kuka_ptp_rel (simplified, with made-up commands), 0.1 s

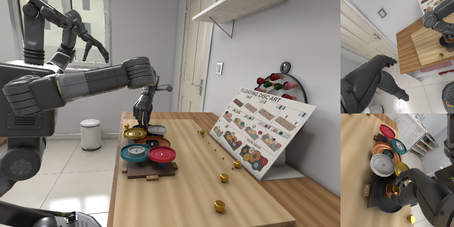R joints 112 12 -109 79 118 -114 -164, 453 -102 73, 0 0 -100, -66 -75 0, 30, tips 15 25 125, 24 70 125, 6 69 125, -10 40 66, -22 39 59. L joints 149 65 -74 124 -66 110 -115, 281 249 347, 0 0 -100, -100 0 0, 96, tips 15 12 123, 21 -106 124, 4 -106 125, -13 -107 122, -28 -104 102. Torso joints 218. Base. Camera 158 -883 372, 46 84 -27, 89 -46 7

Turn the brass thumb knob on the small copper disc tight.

R: PTP_REL {A1 -0.08, A2 -0.05, A3 0.03, A4 -0.29, A5 0.17, A6 -0.11, A7 0.08}
R: GRIP(24.6)
R: SET_thumb({thumb_x -0.2, thumb_y 4.9, thumb_z 0.0})
R: SET_index({index_x 0.0, index_y -4.4, index_z -0.3})
R: SET_middle({middle_x 0.0, middle_y -3.9, middle_z 0.0})
